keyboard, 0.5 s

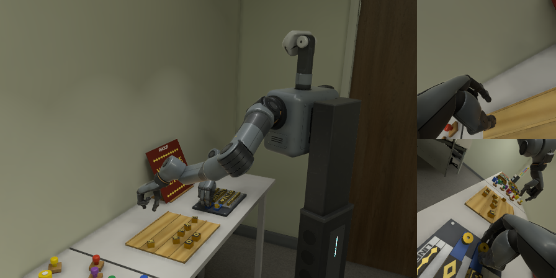R 15 772 1657, 0 100 -2, -48 -2 -88, 19, tips 17 28 124, 25 63 125, 6 62 125, -13 40 67. L -230 680 1400, -3 100 2, 98 3 -22, 16, tips 16 -24 123, 25 -68 125, 6 -44 75, -13 -40 66. Base. Camera 1613, 1 27 96, 100 -2 0

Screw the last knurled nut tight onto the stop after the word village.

R> f1 i1 e57 x18 thumb 1 10 -2 index 0 -6 -1 middle 0 -4 -1 ring 0 0 -5
